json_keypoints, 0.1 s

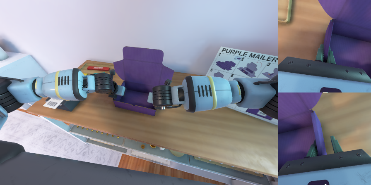R 535 -60 35, 52 -7 -85, -14 -99 0, 40. L 575 176 34, 52 -8 -85, -14 -99 1, 9. Base. Head 8 48. Camera 204 10 471, 66 9 -74, 13 -99 0
{"right": {"points": [472.8, -51.1, 137.3, 539.6, -30.2, 35.2, 531.1, -90.0, 35.3]}, "left": {"points": [512.1, 186.4, 135.6, 572.7, 162.0, 33.9, 576.8, 190.4, 33.6]}, "base": [0.0, 0.0, 0.000], "head": [0.132, 0.839]}

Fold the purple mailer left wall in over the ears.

{"right": {"points": [473.4, -50.8, 136.6, 540.0, -30.0, 34.5, 531.6, -89.7, 34.6]}, "left": {"points": [512.4, 186.3, 123.3, 572.8, 162.5, 21.4, 576.7, 189.9, 21.1]}}
